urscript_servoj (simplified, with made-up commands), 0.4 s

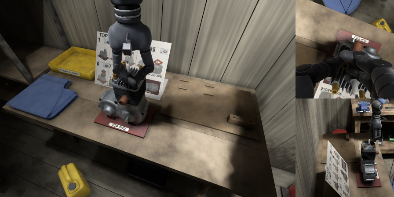R joints 131 10 -97 121 -67 34 107, 486 139 302, 0 1 -100, -16 99 1, 0, tips 0 -13 176, 15 1 174, -15 13 178. Torso joints 612. Base. Camera 133 14 607, 66 15 -74, 21 -98 0
servoj([2.2844, 0.1661, -1.6914, 2.1142, -1.1697, 0.5928, 1.8704])
rq_move(255)
set_thumb([0.000, -0.013, 0.176])
set_index([0.015, 0.001, 0.174])
set_middle([-0.015, 0.013, 0.178])
set_torso([0.612])
set_base([0.000, 0.000, 0.0000])

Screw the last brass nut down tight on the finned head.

servoj([2.2625, 0.1626, -1.6661, 2.1077, -1.2001, 0.5876, 2.2513])
rq_move(252)
set_thumb([0.000, -0.016, 0.176])
set_index([0.015, 0.004, 0.174])
set_middle([-0.015, 0.016, 0.178])
